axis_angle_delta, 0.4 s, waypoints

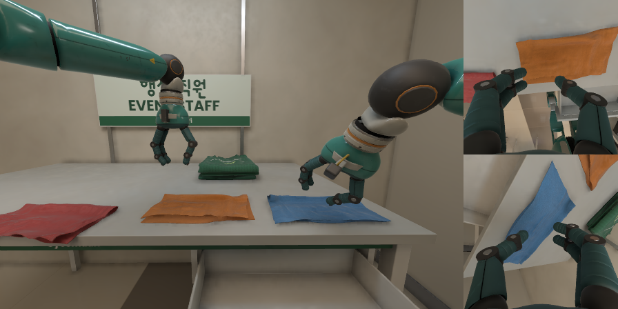R 543 -208 881, 56 9 -82, 59 65 48, 39, tips 0 -29 145, 12 28 146, -12 28 146. L 626 160 942, 1 -1 -100, -17 -99 0, 45, tips 0 32 145, 12 -30 146, -12 -30 147. Base. Head 0 9. Camera 195 0 1021, 99 0 -15, 0 -100 0

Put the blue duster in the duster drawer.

right position: 2.5 -1.4 0.1; rotation: -0.36 0.53 0.77 17.8; gripper: 4.0; thumb: 0.0 0.0 0.0; index: 0.0 0.1 0.0; middle: 0.0 0.0 0.0
left position: -0.2 -1.5 -1.3; rotation: -0.23 0.87 -0.44 0.2; gripper: 4.5; thumb: 0.0 0.0 0.0; index: 0.0 0.0 0.0; middle: 0.0 0.0 0.0
head: -0.1 0.0
